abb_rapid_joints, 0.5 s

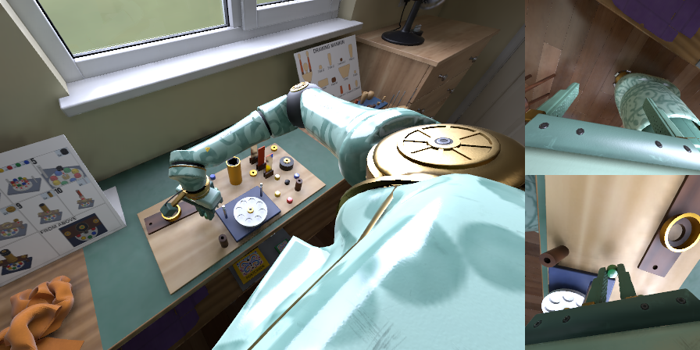R joints 78 44 -97 102 -135 86 -65, 456 -211 777, 1 0 -100, 98 22 1, 19. L joints -19 6 8 122 47 -116 35, 244 297 673, 0 0 -100, 0 -100 0, 110. Torso joints 294. Base. Head -52 49. Camera 131 -62 1326, 40 -52 -76, -79 -61 0
T_ROB_R: MoveAbsJ [78.1,44.2,-97.2,102.2,-135.3,85.7,-65.2], vmax, fine, tool0;
T_ROB_R: g_MoveTo 18.6;
T_ROB_L: MoveAbsJ [-19.3,5.5,7.6,122.4,47.3,-116.3,35.4], vmax, fine, tool0;
T_ROB_L: g_MoveTo 110.0;
Set_torso [293.9];
Set_base [0.0,0.0,0.0];
Set_head [-52.5,49.4];

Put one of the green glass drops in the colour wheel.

T_ROB_R: MoveAbsJ [88.1,55.4,-98.1,114.6,-130.2,91.9,-79.8], vmax, fine, tool0;
T_ROB_R: g_MoveTo 12.7;
Set_base [0.1,0.2,0.0];
